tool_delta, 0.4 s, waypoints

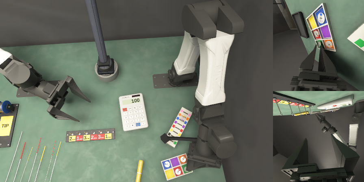R -203 589 174, 90 18 -39, 39 6 92, 75. L 171 678 -10, 1 72 -70, 36 65 67, 13. Camera 701, -2 92 38, 100 2 0

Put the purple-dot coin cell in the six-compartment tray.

R500500500 L499502499499500501500
